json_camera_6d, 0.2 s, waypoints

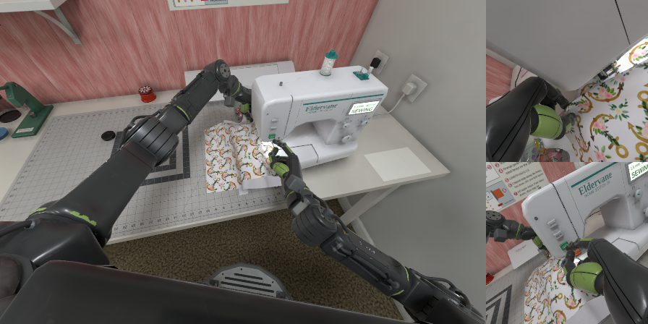R 63 -6 534, -69 -23 68, 60 -71 36, 0, tips 32 78 95, 29 110 121, 5 40 64, -10 37 59, -22 37 55. L 34 -167 726, 3 53 85, -98 19 -8, 0, tips 19 -45 122, 18 -59 124, 6 -45 62, -10 -43 56, -22 -42 51. Base. Head 8 53. Camera 580, 0 -60 -80
{"right": {"position": [0.063, -0.006, 0.534], "rotation": [-0.403, -0.660, -0.635, 0.599, -0.714, 0.362], "gripper": 0.000, "thumb": [0.032, 0.078, 0.095], "index": [0.029, 0.110, 0.121], "middle": [0.005, 0.040, 0.064], "ring": [-0.010, 0.037, 0.059], "little": [-0.022, 0.037, 0.055]}, "left": {"position": [0.034, -0.167, 0.726], "rotation": [0.200, 0.825, -0.528, -0.979, 0.187, -0.079], "gripper": 0.000, "thumb": [0.019, -0.045, 0.122], "index": [0.018, -0.059, 0.124], "middle": [0.006, -0.045, 0.062], "ring": [-0.010, -0.043, 0.056], "little": [-0.022, -0.042, 0.051]}, "base": [0.000, 0.000, 0.000], "head": [0.147, 0.928]}

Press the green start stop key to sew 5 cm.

{"right": {"position": [0.063, -0.005, 0.534], "rotation": [-0.411, -0.657, -0.632, 0.598, -0.718, 0.357], "gripper": 0.000, "thumb": [0.032, 0.078, 0.095], "index": [0.029, 0.110, 0.122], "middle": [0.005, 0.040, 0.064], "ring": [-0.010, 0.037, 0.059], "little": [-0.022, 0.037, 0.055]}, "left": {"position": [0.034, -0.169, 0.727], "rotation": [0.200, 0.821, -0.535, -0.979, 0.186, -0.081], "gripper": 0.000, "thumb": [0.018, -0.061, 0.114], "index": [0.020, -0.040, 0.116], "middle": [0.006, -0.045, 0.063], "ring": [-0.010, -0.044, 0.055], "little": [-0.021, -0.041, 0.052]}, "base": [0.000, 0.000, -0.001], "head": [0.145, 0.927]}
